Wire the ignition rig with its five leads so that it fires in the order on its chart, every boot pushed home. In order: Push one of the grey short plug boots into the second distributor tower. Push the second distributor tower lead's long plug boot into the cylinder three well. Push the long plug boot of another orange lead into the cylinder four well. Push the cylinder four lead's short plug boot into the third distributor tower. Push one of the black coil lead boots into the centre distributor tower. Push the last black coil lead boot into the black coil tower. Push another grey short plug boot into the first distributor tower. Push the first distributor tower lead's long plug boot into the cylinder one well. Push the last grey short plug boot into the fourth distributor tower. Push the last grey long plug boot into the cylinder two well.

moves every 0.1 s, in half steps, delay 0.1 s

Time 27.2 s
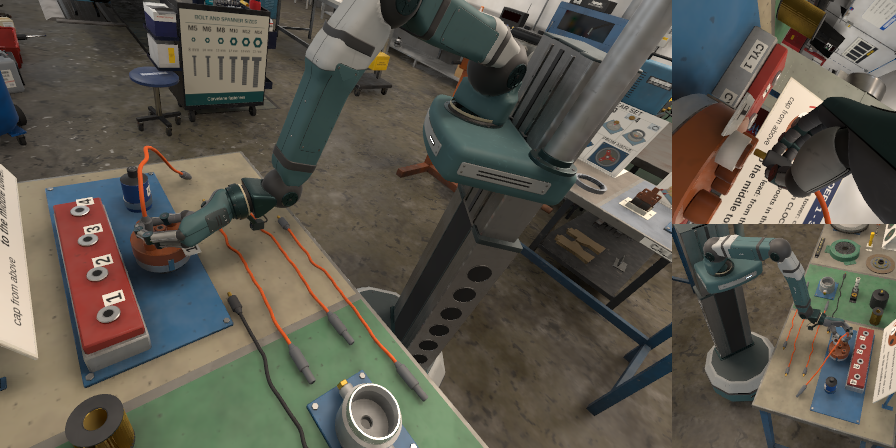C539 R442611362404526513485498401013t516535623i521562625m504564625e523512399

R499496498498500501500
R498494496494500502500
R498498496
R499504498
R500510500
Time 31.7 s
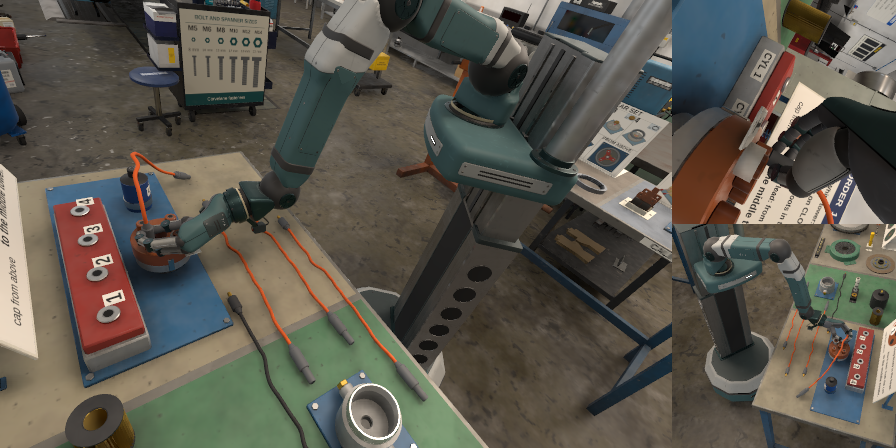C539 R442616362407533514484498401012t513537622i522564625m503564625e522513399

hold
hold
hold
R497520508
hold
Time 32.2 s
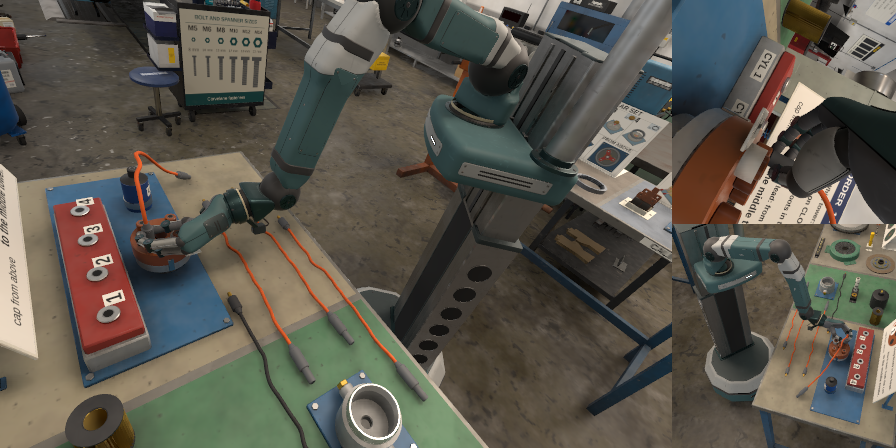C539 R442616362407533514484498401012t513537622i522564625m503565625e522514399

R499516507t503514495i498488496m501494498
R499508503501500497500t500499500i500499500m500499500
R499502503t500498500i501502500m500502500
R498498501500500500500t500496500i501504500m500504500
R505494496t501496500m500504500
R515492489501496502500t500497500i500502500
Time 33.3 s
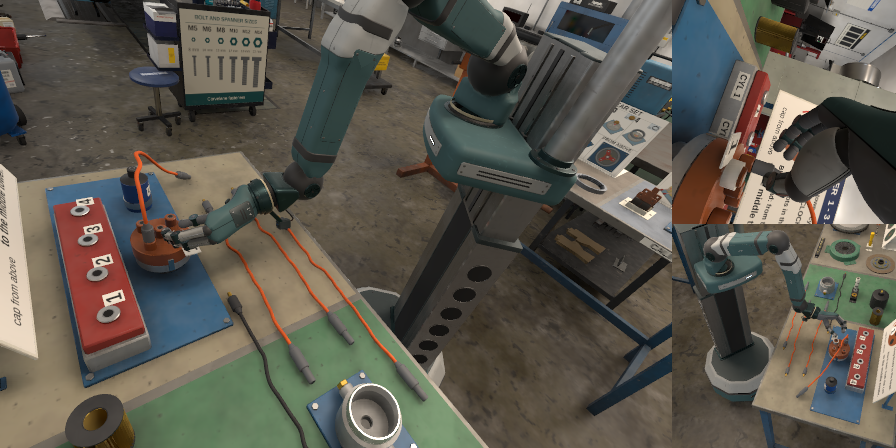C539 R456611364412546511481485403027t514527624i521568625m504569625e526504399

R516476582460530469500t501499500
R494484587459534472500
R476492591460536474500
R465498594461538476500
R455502596462538477500
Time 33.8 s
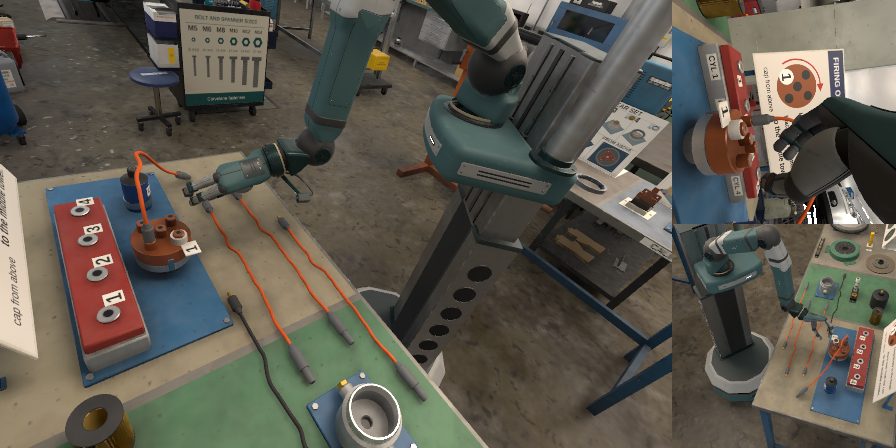C539 R458607385430571512449462423028t515525624i521569625m504569625e526493410

R448504597463540479500
R446506597463540481500
R447508599462540482500
R451510598462540482500
R453512597462540482500
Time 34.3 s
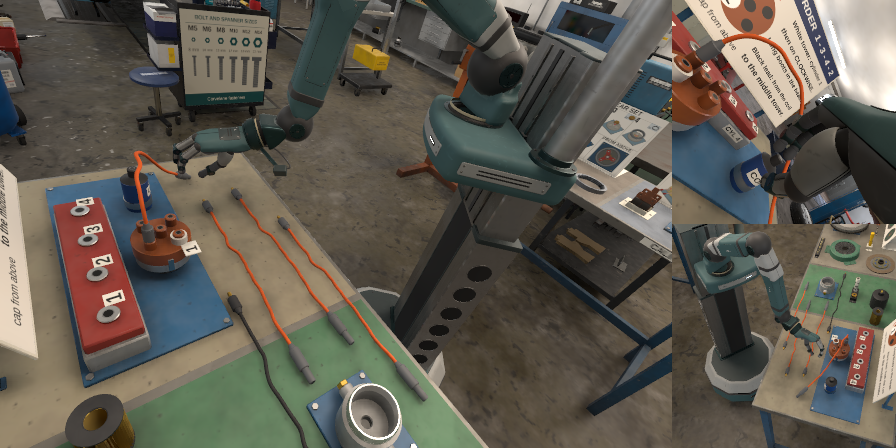C539 R445609408448585506420453462028t515525624i521569625m504569625e522493424

R455514596462540484500
R458516595461540484500
R462518593461540484500
R463522590463540486500
R463526586464538487500
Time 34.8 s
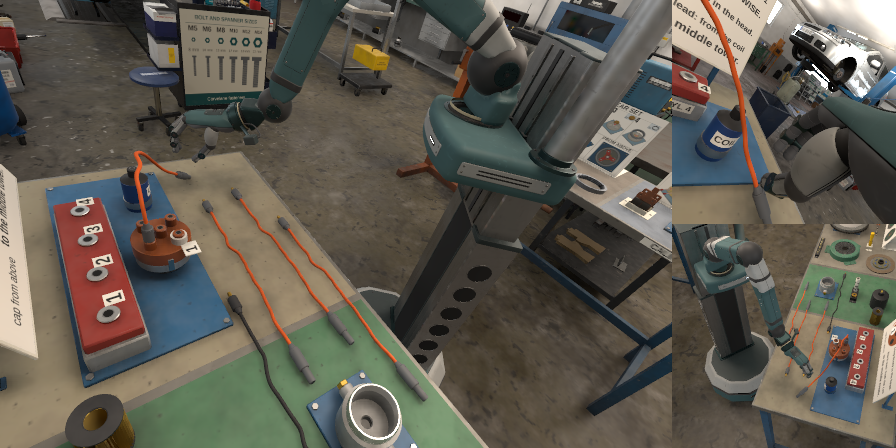C539 R435614431461591490408461509028t515525624i521569625m504569625e518496437

R469532570469532489500
R477536547477524493500
R487528525488514497500
R495514513
hold
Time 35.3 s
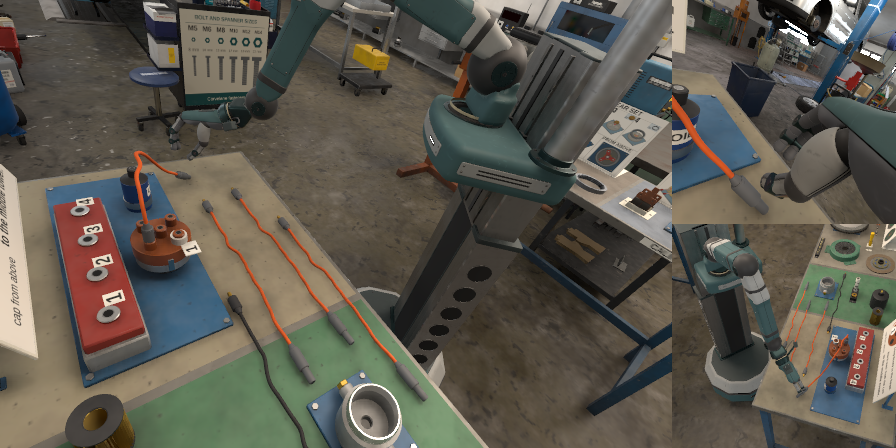C539 R429621443464591479411473535028t515525624i521569625m504569625e515504444

R501500502
R500500500500500500500
R501508497
R503518492501498497500
R503534486500496496500
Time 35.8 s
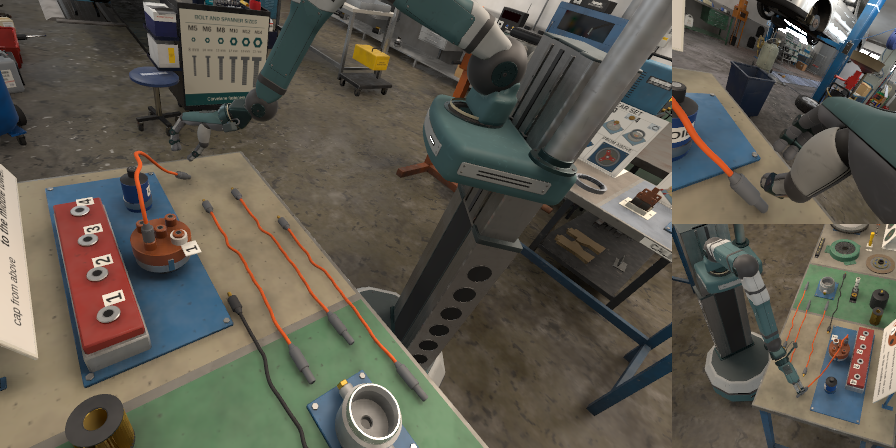C539 R429623443464591479411473535028t515525624i521569625m504569625e514505445

R502548480500496496500
R500552480
R495540485499498498500
R493528490500498500500
R495520493
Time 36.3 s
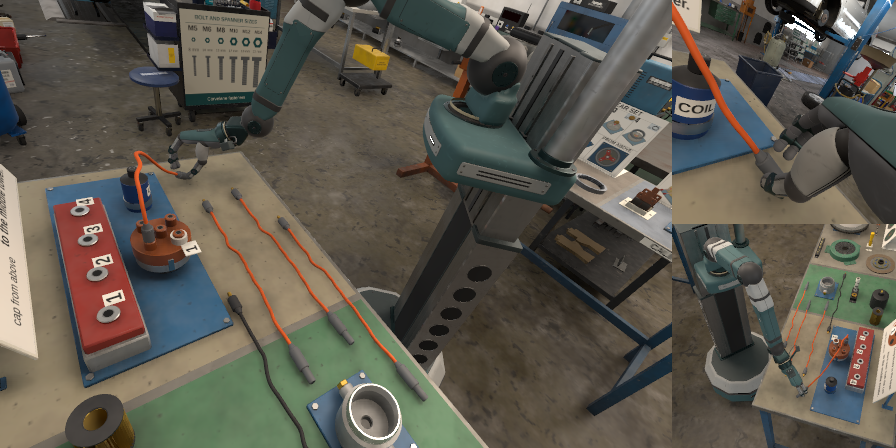C539 R429633438467592478409476533028t515525624i521569625m504569625e511513443

R497514497
hold
R500500500
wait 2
Rt500505500i500496500m500495500
hold
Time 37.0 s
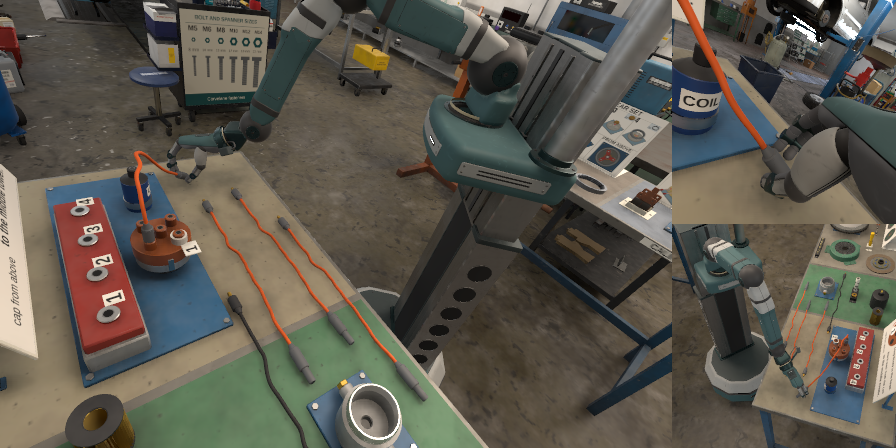C539 R428636438467592478409475532028t515525624i521569625m504569625e511516442

Ri500495500m500495500
Rt500504500i500495500m500495500
Ri500495500m500495500
Rt500501500i500495500m500495500
Rt500505499i500497499m500498499
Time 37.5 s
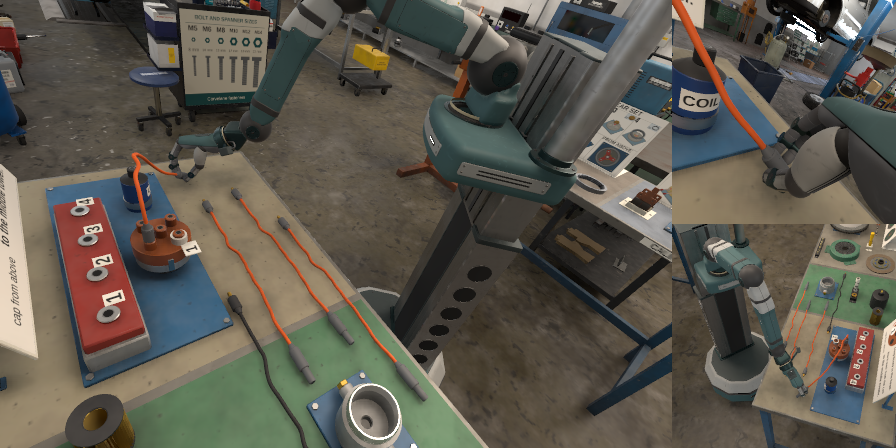C539 R428635438467592478409475532016t515530625i521562626m504562626e511516442

Rt501516495i499492497m500496498
Rt503526490i499487494m500494496
Rt503527489i499484494m501492496
Ri499483493m501491496
hold
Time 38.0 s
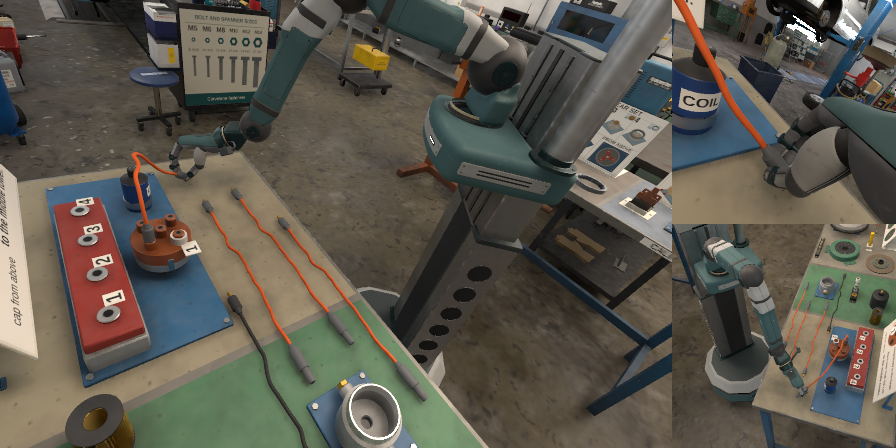C539 R428635438467592478409475532013t516533624i521561625m504561625e511516442

hold
R500484500
R500464496
R498434479495500504500
R499414457487502510500
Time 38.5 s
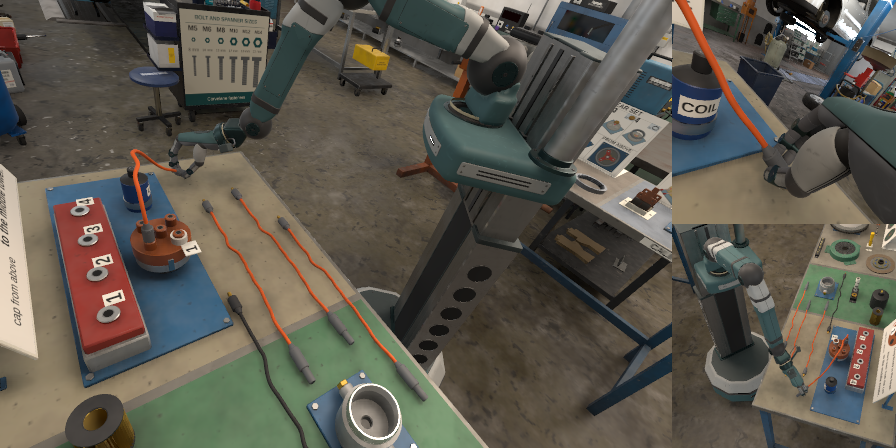C539 R428632438467592478409475532012t516533624i520561625m504560625e511513442

R501416432478504514500
R504432413470504517500
R504450400463504516500
R502462394459504516500
R496472391457502512500
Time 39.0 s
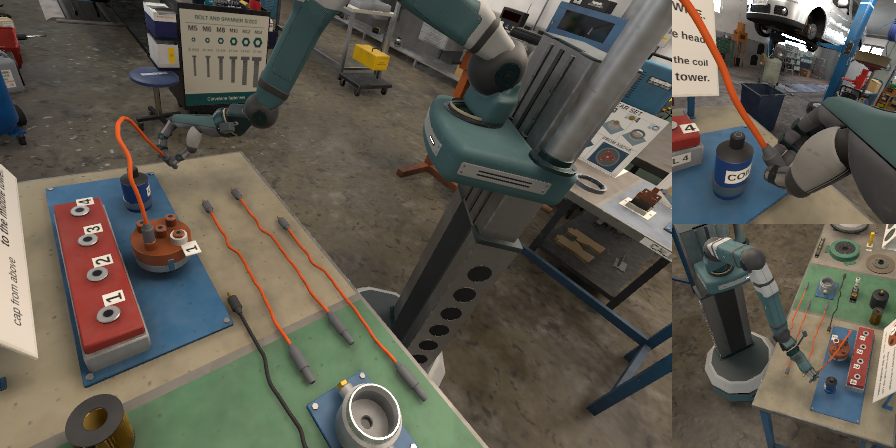C539 R428613420456581461413472541012t516533624i520561625m504560625e516501434

R487480390458500509500
R475486389459500507500
R467490390459498505500
R464494391460498502500
R463496394463498501500
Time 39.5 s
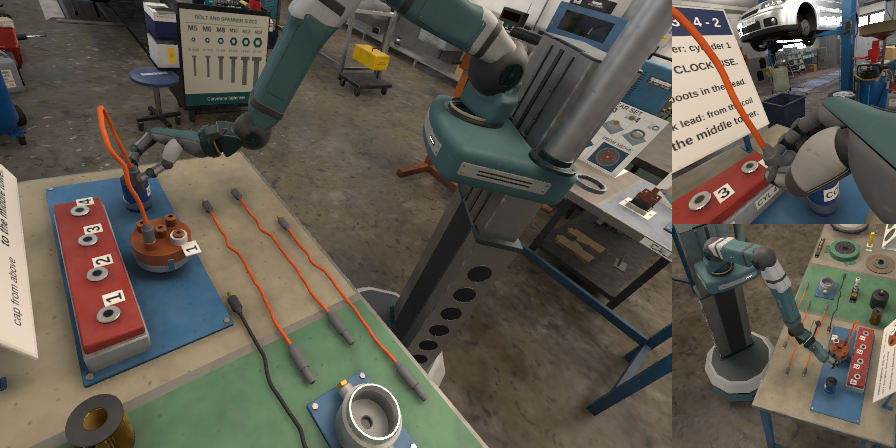C539 R423607391450558436415482550012t516533624i520561625m504560625e515507422

R463500400465498500500
R468504411469498498500
R476510434476498500500
R483514457484500498500
R491512480491500500500
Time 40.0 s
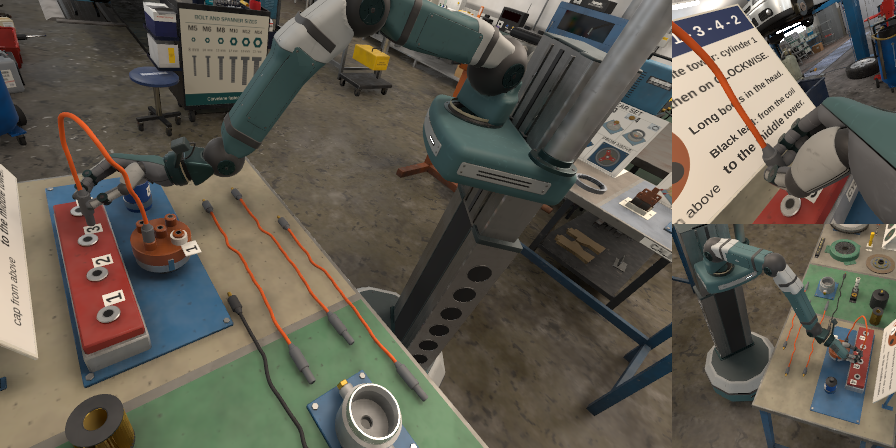C539 R415607366452537421414498551012t516533624i520561625m504560625e515520412

Rt501525490i500482493
hold
hold
hold
hold
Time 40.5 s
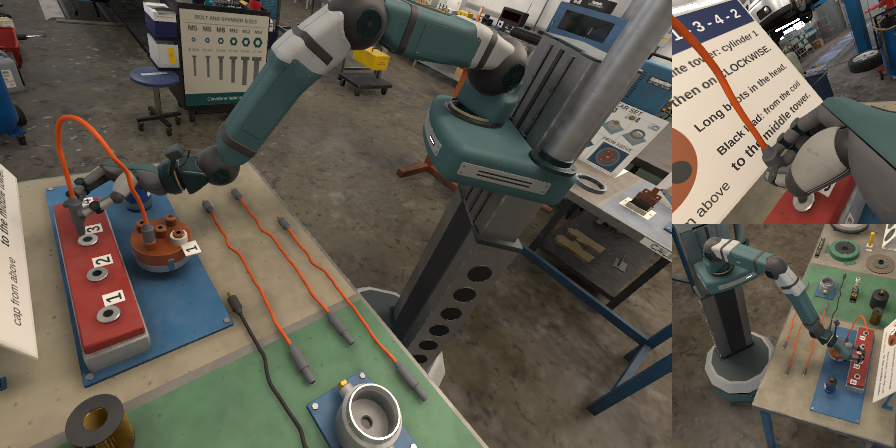C539 R414608363452534419414500551012t515533624i522560625m505561625e515524411

hold
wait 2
R499512503506500498500
R497522503508498494500
R499522503t503525490i498483493
R498514501502500499500
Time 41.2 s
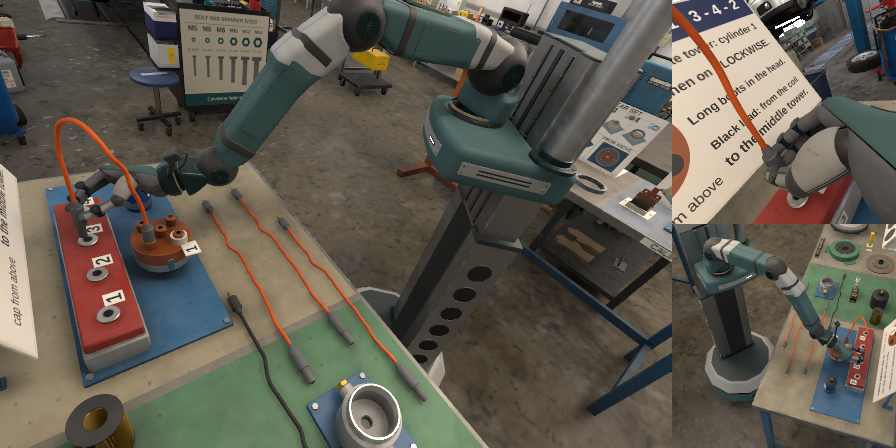C539 R413611364453538420414500551012t515533624i522560625m505561625e514525411

R500512500
R501512502
R501510502
hold
hold
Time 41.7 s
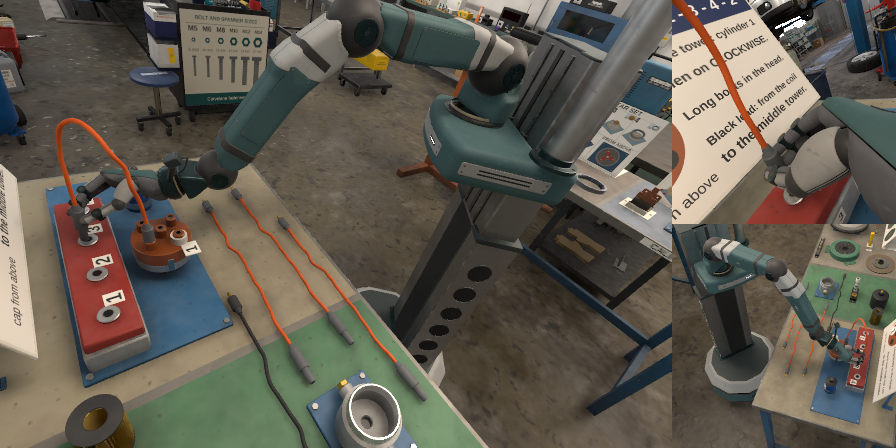C539 R413613364453538420414500551012t516533624i521561625m505560625e514527411

hold
hold
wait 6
R500502500
R503496501
R503496501
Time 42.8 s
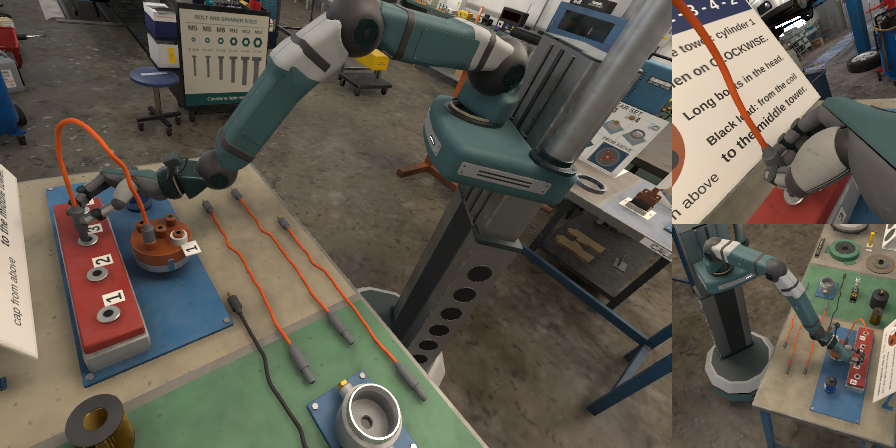C539 R413613364453538420414500551012t516533624i521561625m505560625e514527411

R503498503
R503504503
R501510502
R500510500
hold
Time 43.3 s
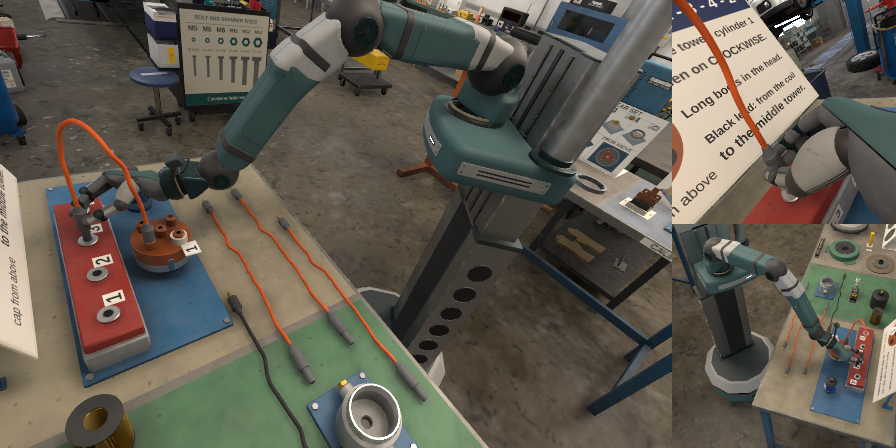C539 R414614364453538420414500551012t515533624i521561625m504560625e514527411

hold
hold
hold
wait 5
R498508501501500497500t503530486i499478490m500489495
R497516499502500495500t504532485i499477490
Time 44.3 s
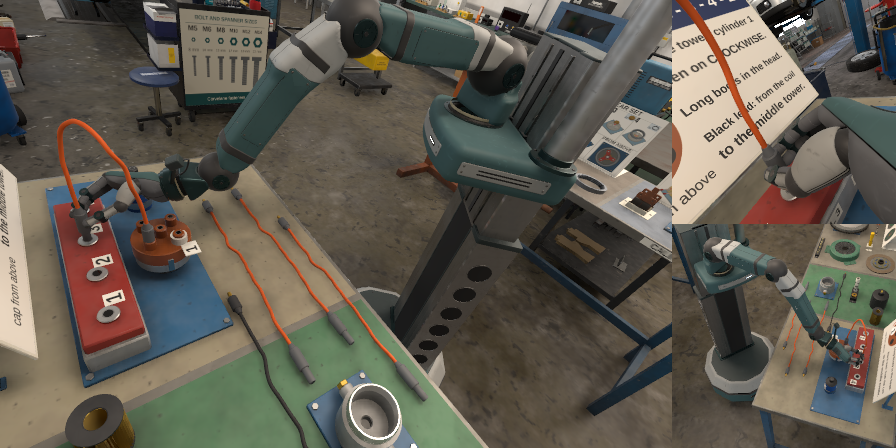C539 R414614364453538420414500551012t515533624i521561625m504560625e514527411

R498522501502500495500
R502526499i500476489
R502528499
R504530498t502532485i498477490
R504532498i494479491
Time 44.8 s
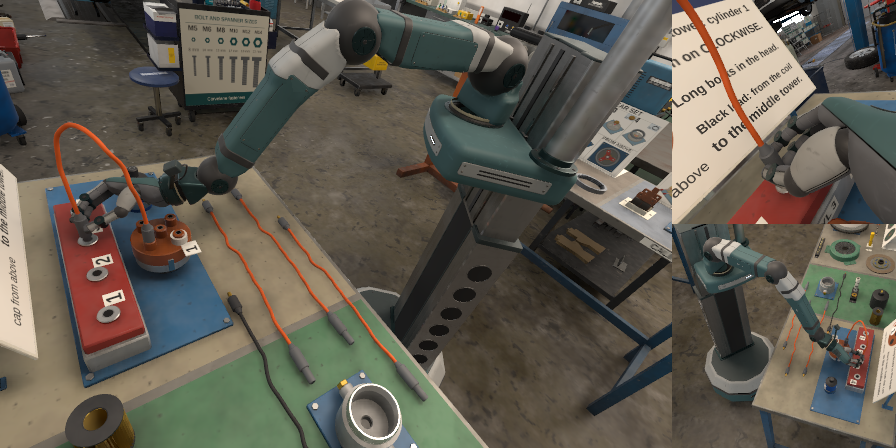C539 R414618364454540421414502551011t519533624i527560625m504559624e514530411

R503534497
R501532497
R499524498t498530486i497476489
Rt500531485m501488495
R499522498
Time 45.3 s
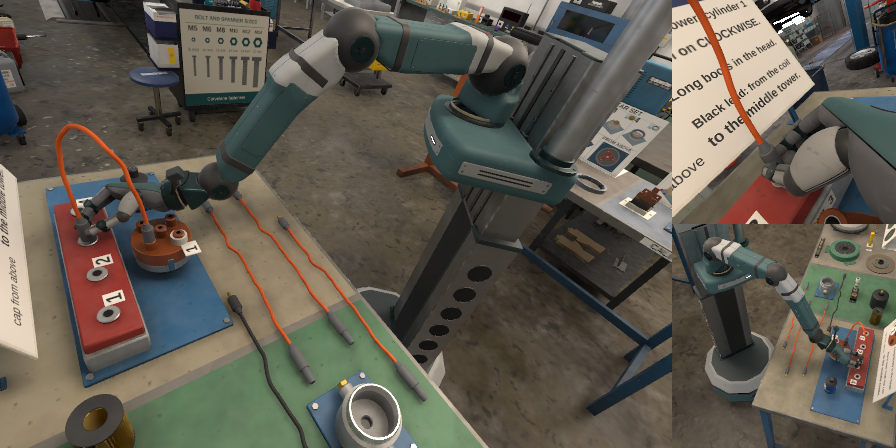C539 R414621364453539421414501551011t520534623i516561625m504560624e514533411

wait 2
R499512498501500497500t499517494i503488496m500494498
R500506500t499500500i499500500m500499500
R498500501500500500500t500498500i499502500m500502500
R501496502t499496500i499504500m500505500
R507494512500502500500t498493500i500507500m500508500
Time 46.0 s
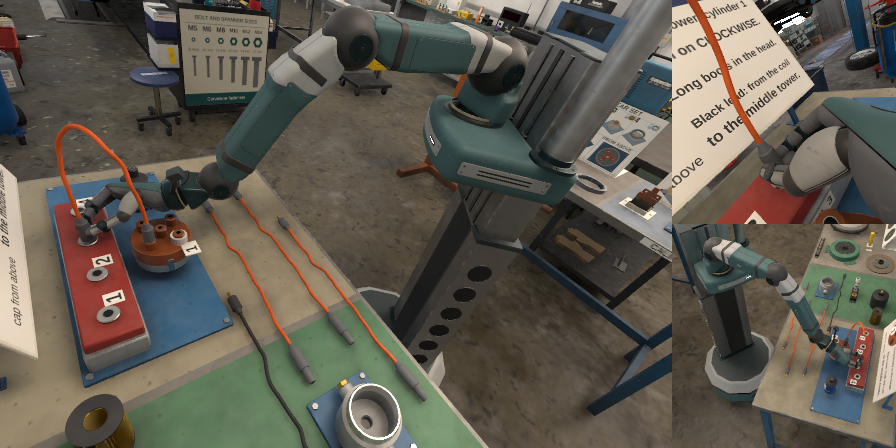C539 R414621364453539421414500551014t521532624i516562625m504560625e514533411

R516486526t496493500i501505500
R527458541507504495500t496496500i503503500
R538430547513502490500t497499500i502501500
R557418532523496488500t498500501i503500501m500501501
R578426510530486489500
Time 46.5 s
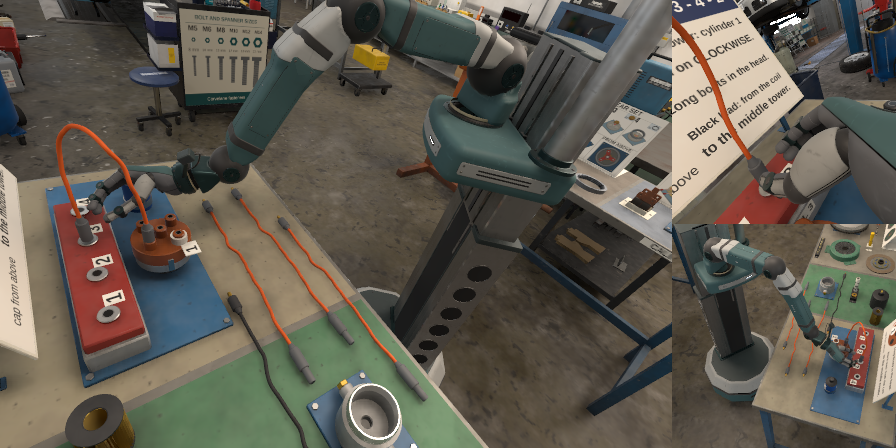C539 R419613372453544423415501552028t517525624i518568625m504568625e514519414

R597458488534480492500i502500500
R611492475534474494500t499500500
R616516465534470498500
R612524458532468499500
R609530446530466500500
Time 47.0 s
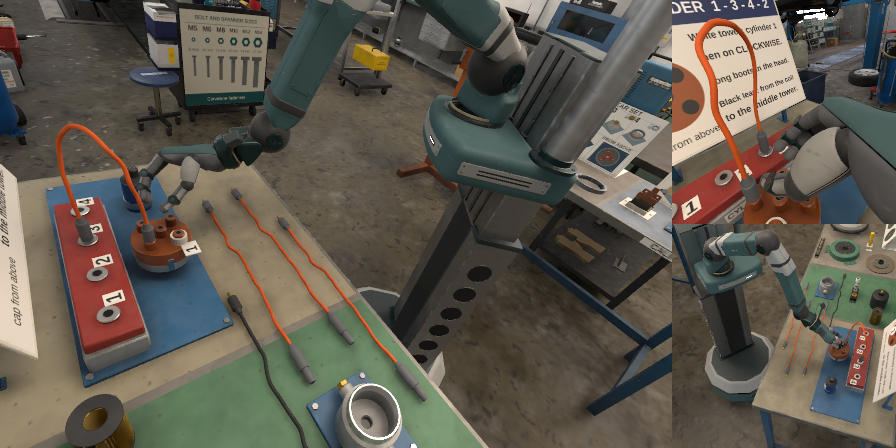C539 R444605371468567433407493536029t515525625i521569625m504569626e524496412

R605532437530464500500
R600536430529462501500
R595536424528462499500
R591536419528460499500
R587536414526458500500
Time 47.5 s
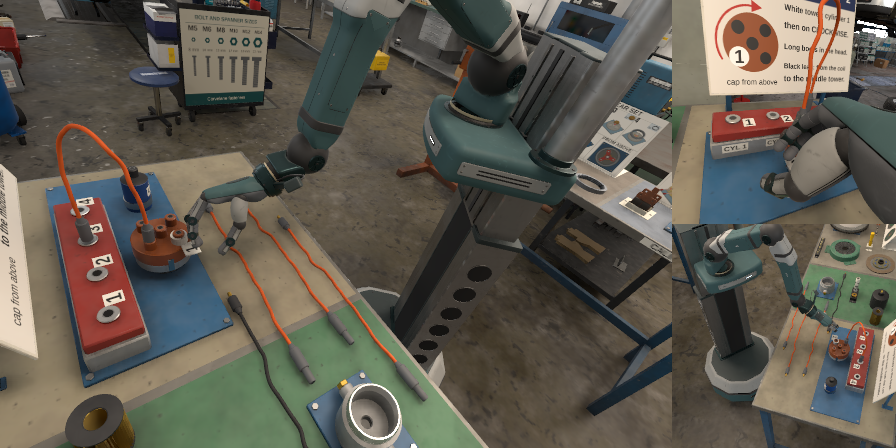C539 R470615357487583446401487503029t515525625i521569625m504569626e530493402

R586538412526458500500
R584540413524458500500
R583542420522460501500
R579540426519464503500
R566536445514472503500
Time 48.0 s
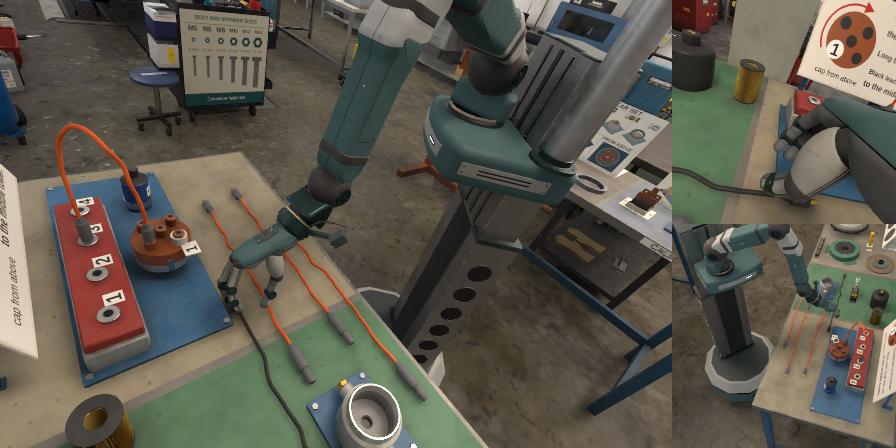C539 R492625337503594465407489465029t515525625i521569625m504569626e538497389

R548530464507482501500
R527518482503490501500
hold
R504500498
hold
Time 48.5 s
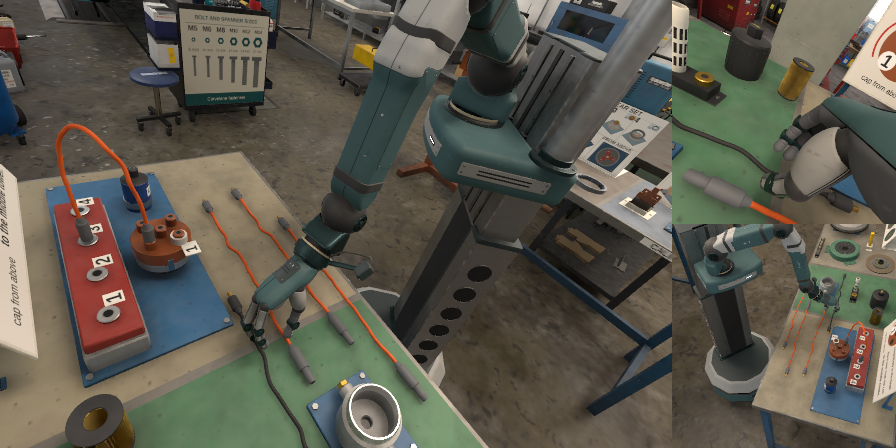C539 R502631329506596472414491450029t515525625i521569625m504569626e541501382

hold
hold
hold
R502500499
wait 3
R514504496500498500500
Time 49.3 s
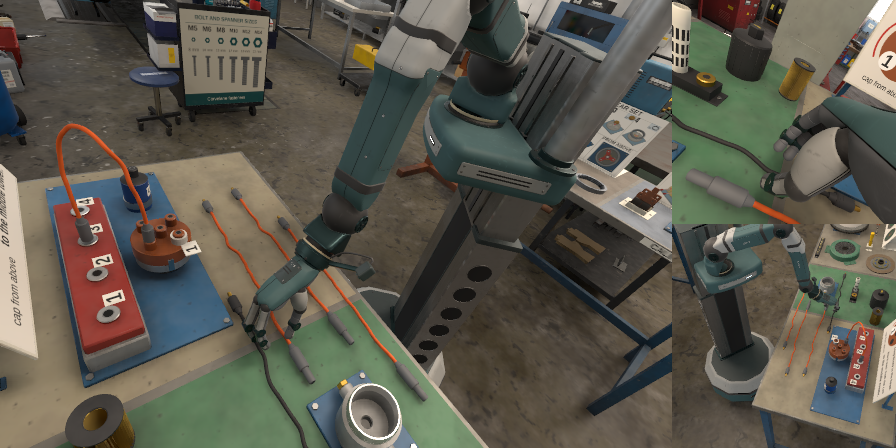C539 R503632329506596472414491450029t515525625i521569625m504569626e542501382

R530510494502494499500
R546522491502492499500
R550530489499492498500
R538536492499494498500
R520534496
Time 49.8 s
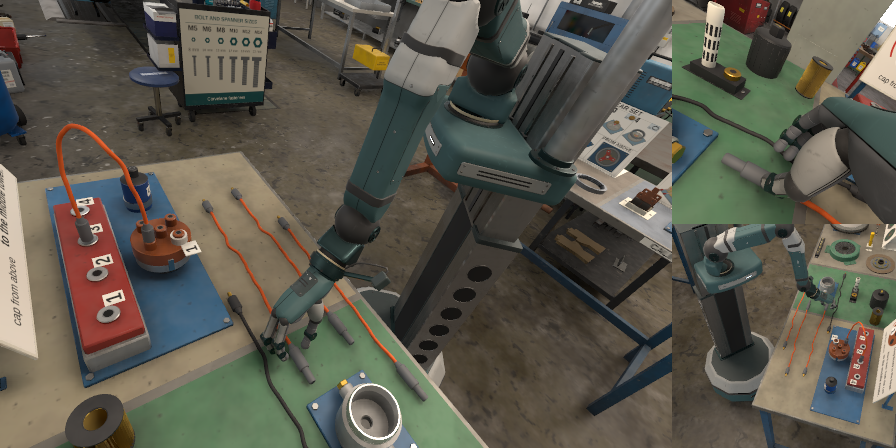C539 R512636327508596473416492446029t515525625i521569625m504569626e544504379

R507528497
R502520499
R500510500
R501504502
hold
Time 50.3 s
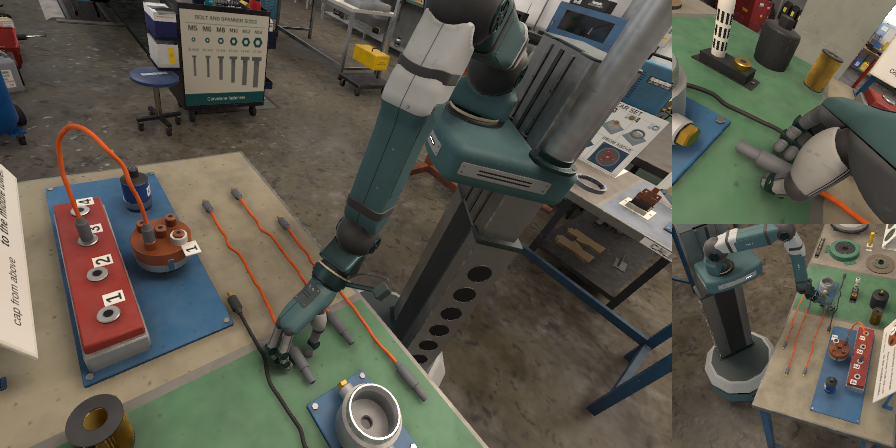C539 R513641326509596473417492445028t515525624i521569625m504569626e544509376

hold
Rt500505500i500495500m500494500
hold
Rt500505500i500495500m500494500
Rt500505500i500495500m500494500
Ri500495500
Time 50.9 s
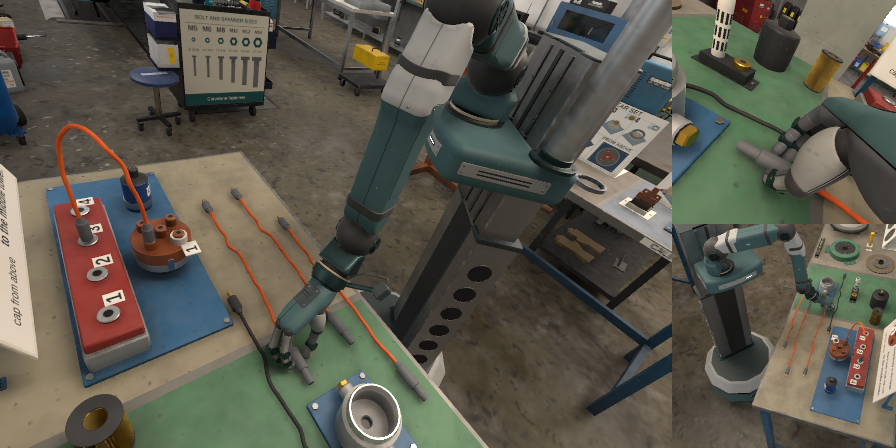C539 R513641326509596472417492445018t515530624i521563625m504563625e544509376

Rt499500500i500494500m500499500
Rt500506498i500496499m500498499
Rt501517494i500491496m501495497
Rt503527489i499486493m501491496
Rt503527489i499484493
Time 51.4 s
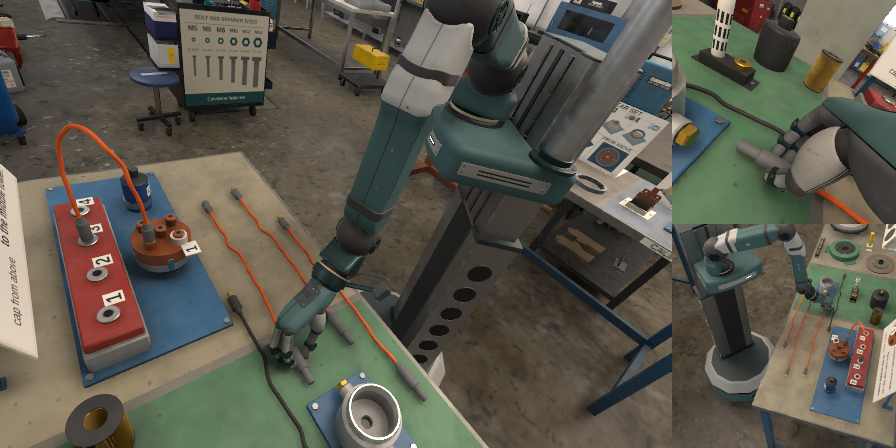C539 R513642326509596472417492445013t516532624i521560625m504561625e544509376

hold
Rt502525490i499483493m500491496
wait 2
R501486502
R497466503501498502500
R476438519503496512500t502522492i499485495m500492497
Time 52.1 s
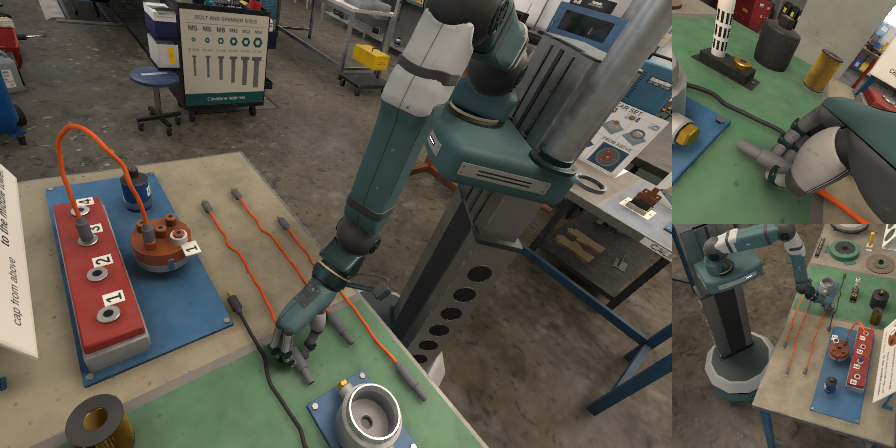C539 R513641327509596473417492445012t515533624i521560625m504561625e544508376

R454422540505492522500t502517494i499488496m500493498
R438418553508490527500
R432424558511490530500t502520493i500486495m501492497
R426428561513490534500t502523492i500484494
R425434563515490535500t502525490i500483493m501491496
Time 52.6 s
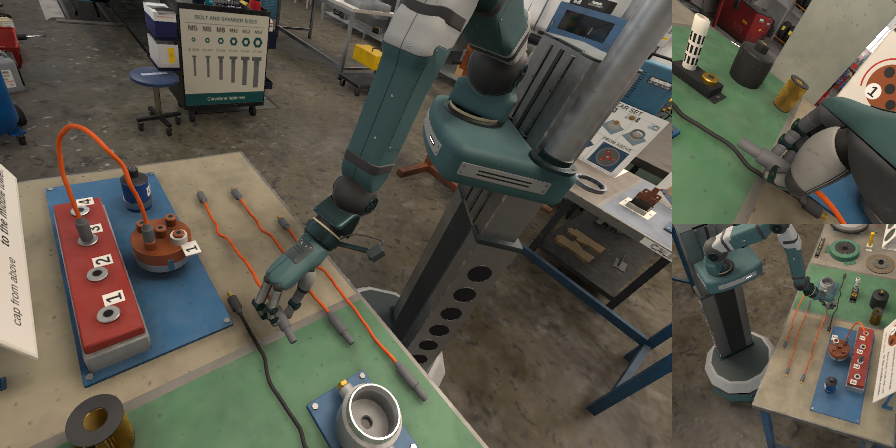C539 R501623336493597478423480439013t516533624i521561625m504561625e542493386

R420442566518490536500t502522491i499485494m500492496
R416448567519490538500t501520493i499487495m500492497
R411456567521492539500t501517494i498489496m500493497
R410462568524492540500
R408470569527494541500t502519493i499487495
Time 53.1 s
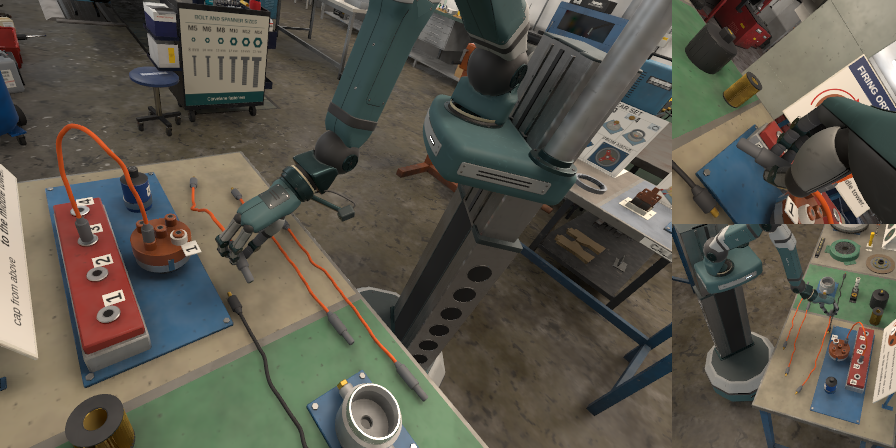C539 R480608353463592491438468429013t516533624i521560625m504561625e539485399

R405476568527494541500t502521492i500485494m500492496
R403482564530494539500t501519494i500487496m500493497
R397488560532496538500t501521492i499486494m500492496
R395492554534496538500t502524490i499484493
R390500548535496535500t502525490i499483493m501491496
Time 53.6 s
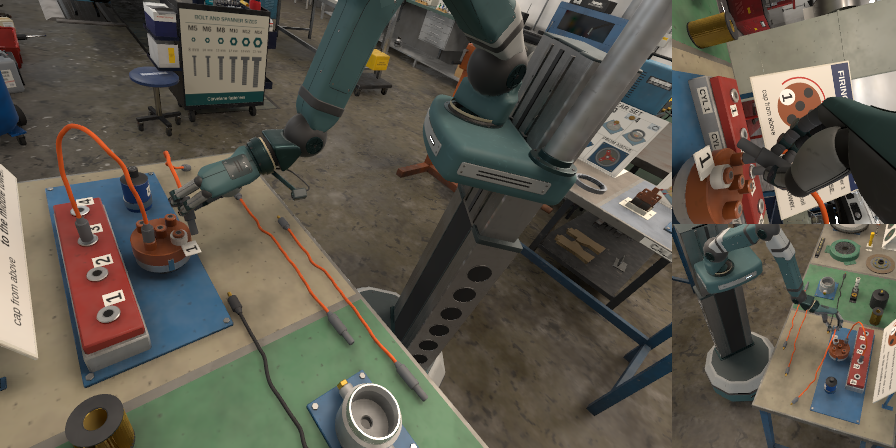C539 R454601369433574509454468417013t516533624i521560625m504561625e531488407

R388504538536496532500
R386510528535496531500
R384518518534496527500
R385524511535496524500
R392526508531496521500
